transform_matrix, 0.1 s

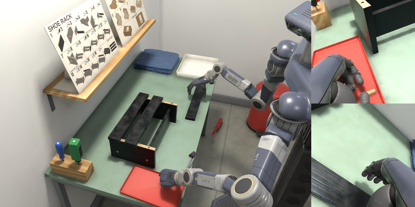R 481 -413 59, 0 0 -100, 100 1 0, 81, tips 15 -1 124, 21 94 126, 4 94 126, -12 95 121, -27 96 107. L 465 250 26, 0 -37 -93, -100 1 0, 6, tips 18 -32 106, 18 -62 107, 6 -43 74, -10 -40 66, -21 -39 60. Base. Camera 289 1013 1093, 25 -75 -62, -95 -32 0
right matrix: -0.013 1.000 0.000 0.481 1.000 0.013 0.002 -0.413 0.002 0.000 -1.000 0.059; gripper: 0.081; thumb: 0.015 -0.001 0.124; index: 0.021 0.094 0.126; middle: 0.004 0.094 0.126; ring: -0.012 0.095 0.121; little: -0.027 0.096 0.107
left matrix: -0.005 -1.000 -0.005 0.465 -0.927 0.007 -0.374 0.250 0.374 0.003 -0.927 0.026; gripper: 0.006; thumb: 0.018 -0.032 0.106; index: 0.018 -0.062 0.107; middle: 0.006 -0.043 0.074; ring: -0.010 -0.040 0.066; little: -0.021 -0.039 0.060
base: 0.000 0.000 0.000

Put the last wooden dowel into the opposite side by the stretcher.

right matrix: -0.013 1.000 0.000 0.480 1.000 0.013 0.003 -0.413 0.003 0.000 -1.000 0.059; index: 0.021 0.095 0.126; middle: 0.004 0.095 0.126
left matrix: -0.005 -1.000 -0.005 0.465 -0.927 0.007 -0.374 0.250 0.374 0.003 -0.927 0.023; gripper: 0.007; thumb: 0.018 -0.031 0.107; index: 0.017 -0.062 0.107; middle: 0.006 -0.043 0.075
